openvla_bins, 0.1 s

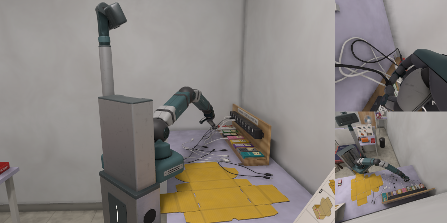R 358 132 1726, 55 81 22, -10 -21 97, 0, tips 18 36 106, 19 57 108, 7 45 63. Base. Camera 580, -3 -98 -20

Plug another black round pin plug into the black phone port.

129 128 128 129 129 128 0 128 126 129 128 129 129 128 128 128 128 128 128
